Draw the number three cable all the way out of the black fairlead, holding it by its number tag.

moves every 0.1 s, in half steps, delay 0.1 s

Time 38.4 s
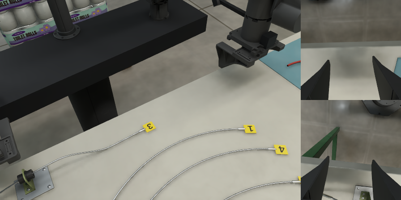C549 R413614317500600499582501557075 L550612382499600500583501556075

hold
L497498498497508500500
L492496494497520500497
L482490484494532501500
L467484474492542501500
L451478459489546502500
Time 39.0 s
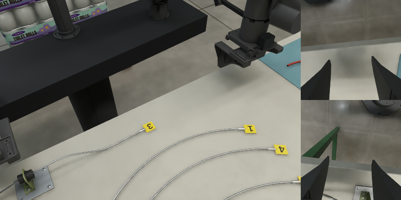C549 R413614317500600499582501557075 L549612381498600499589502546072

L439474448489548502494
L430474439489550502500
L427472434487550501496
L424474432487550501500
L421480432489550502496
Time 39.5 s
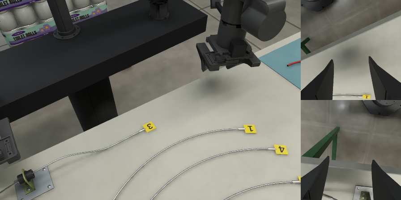C549 R413614317500600499582501557075 L536609371496600494599505512062

L421488432490550503500
L420496434492550504497
L420502437492552504500
L419506438492552504497
L419508438492550504500
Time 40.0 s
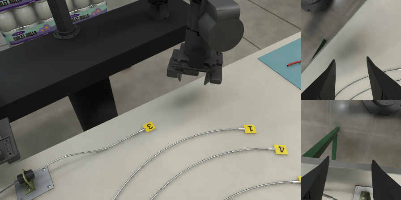C549 R413614317500600499582501557075 L520606357491599488597506476052

L417508437493550502500
L418510435492550501500
L420514439492550501500
L427518444492550504500
L432522450493550502497
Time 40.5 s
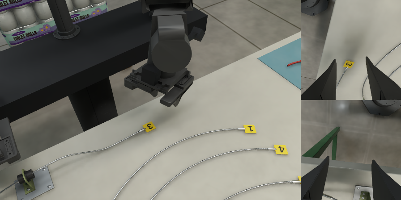C549 R413614317500600499582501557075 L504608345486598486582504443052

L442522458493548502500
L453524466493546502500
L466520475493544502500
L476518482493542502500
L483512485493532502500
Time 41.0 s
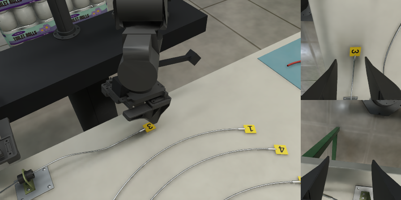C549 R413614317500600499582501557075 L495612338480597487559501420049

L488510489496520502500
L491510496499510502500
hold
hold
L495516496503502502500
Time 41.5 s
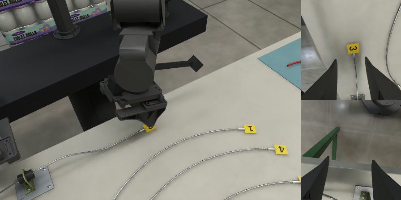C549 R413614317500600499582501557075 L494612337478597487550499414049

L499524494506504505500
L503532492510504507500
L507534490509504509500
L511530491507500508500
L512526494
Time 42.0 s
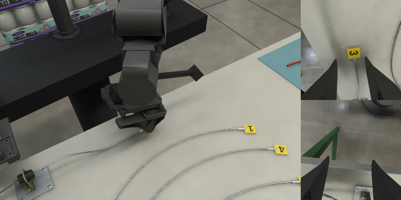C549 R413614317500600499582501557075 L494616336475596492549505413049

L508522496503500502500
L504520495
L501522496
L501526496
hold
L502528497
hold
L501528496
hold
L501528496502500501460
L501528496502500501460
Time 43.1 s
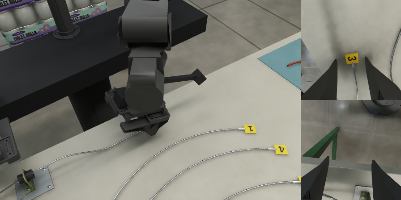C549 R413614317500600499582501557075 L495618335474596492549506413045

L500526503505500504466
hold
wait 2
L500514510
L502502511506502502500
L510482517
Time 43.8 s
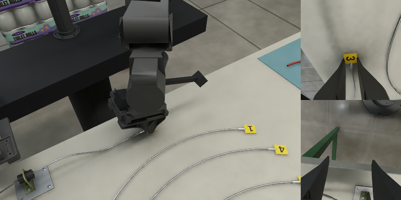C549 R413614317500600499582501557075 L496618334475596491549505413021

L522462521
L538450526503502502500
L552444528
L562450530
L564466537
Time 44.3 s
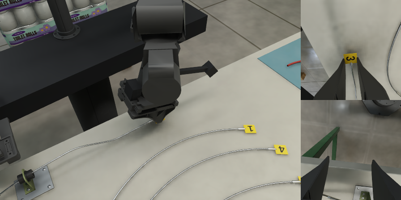C549 R413614317500600499582501557075 L502613339474596495548508413021

L566482546
L566494548
L567496547
L567494547
L567490544
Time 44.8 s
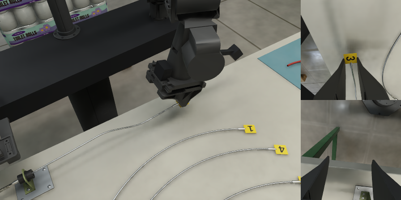C549 R413614317500600499582501557075 L516611348474596495548508413021

L567490541
L567490541
L568494542
L567500544
L564508542
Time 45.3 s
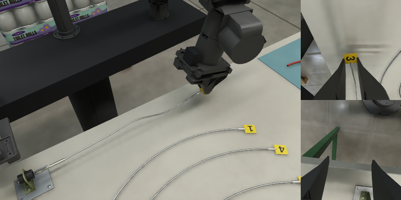C549 R413614317500600499582501557075 L530611357474596495548508413021

L556520536
L548530530
L533534522
L522532514
L512528507
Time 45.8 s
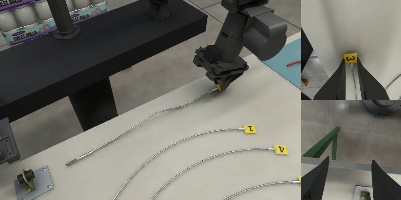C549 R413614317500600499582501557075 L540617364474596495548508413021

L506522505
hold
hold
L504518505500500500528
hold
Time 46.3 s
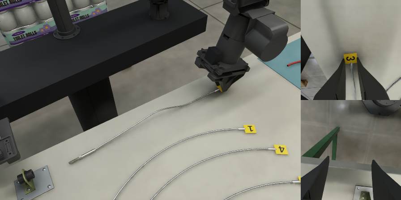C549 R413614317500600499582501557075 L541618364474596494548507413025

hold
hold
L513516485494502498515
L515494486
L524468478489502495512
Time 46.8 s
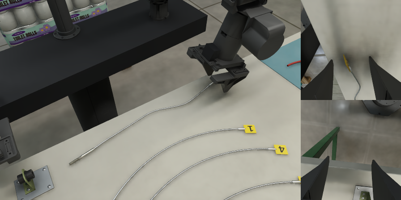C549 R413614317500600499582501557075 L539617368471596498548513413063

L528428488
L528394506
L526380526
L523388537
L515422531
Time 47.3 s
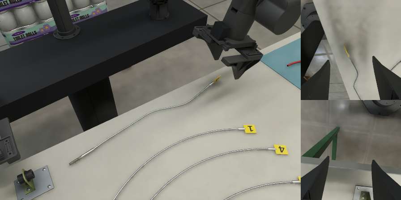C549 R413614317500600499582501557075 L543603369472596495547509412075

L509458519
hold
hold
hold
hold
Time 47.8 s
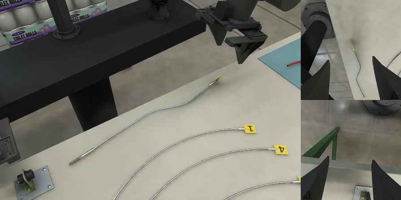C549 R413614317500600499582501557075 L544597372472596495547509412075

hold
hold
hold
hold
hold
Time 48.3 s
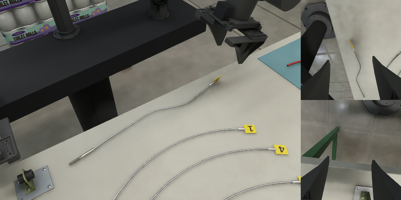C549 R413614317500600499582501557075 L544597372472596495547509412075

done
